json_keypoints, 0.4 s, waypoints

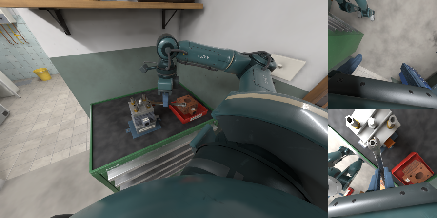R 337 -328 172, 0 1 -100, 62 -79 0, 12. L 353 414 275, 0 0 -100, 0 100 0, 110. Base. Head -46 42. Camera 90 -62 459, 52 -53 -67, -72 -70 0
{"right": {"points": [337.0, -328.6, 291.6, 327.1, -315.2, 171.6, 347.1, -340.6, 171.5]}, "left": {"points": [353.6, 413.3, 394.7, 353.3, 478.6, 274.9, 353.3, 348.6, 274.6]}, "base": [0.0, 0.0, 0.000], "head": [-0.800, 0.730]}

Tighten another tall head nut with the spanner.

{"right": {"points": [319.7, -294.4, 292.5, 315.6, -280.0, 173.0, 320.8, -299.5, 172.1]}, "left": {"points": [351.2, 415.6, 394.6, 351.2, 480.6, 274.6, 351.2, 350.6, 274.6]}, "head": [-0.798, 0.730]}
